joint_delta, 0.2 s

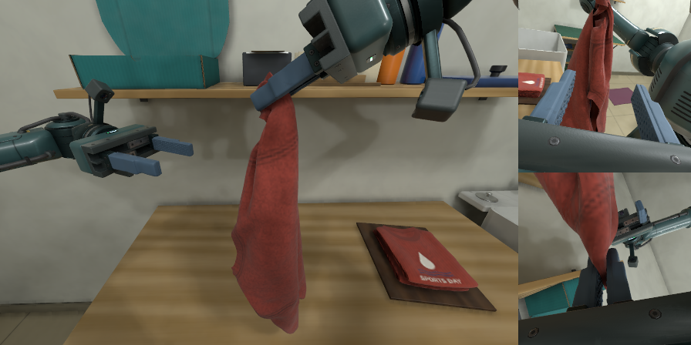R joints 116 42 -65 113 -68 64 -153, 367 -7 1310, 32 77 -56, -87 46 14, 6. L joints 115 61 -110 99 10 73 -89, 390 133 1225, -33 -94 -3, -94 33 0, 61. Torso joints 387. Base. Head 0 28. Camera 120 0 1343, 88 0 -47, 0 -100 0

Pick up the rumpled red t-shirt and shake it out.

R468496522494541506428501 L483475506477502538489500 B500500500
